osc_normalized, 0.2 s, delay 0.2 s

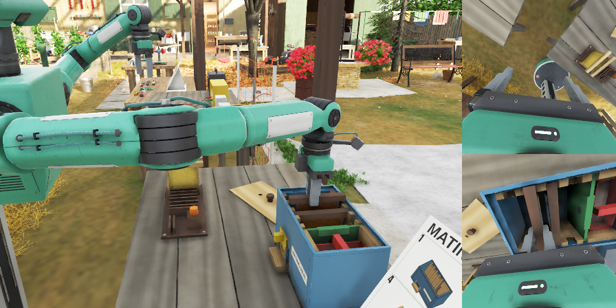R 766 -278 166, -1 0 -100, -9 -100 0, 17. L 382 461 381, 0 0 -100, 34 -94 0, 110. Base. Camera 410 -1004 576, 20 92 -35, 98 -21 -1

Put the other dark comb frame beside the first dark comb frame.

[-0.005, 0.000, -0.021, 0.000, 0.000, 0.000, 1.00, 0.000, 0.000, 0.000, 0.000, 0.000, 0.000, -1.00, 0.000, 0.000, 0.000]
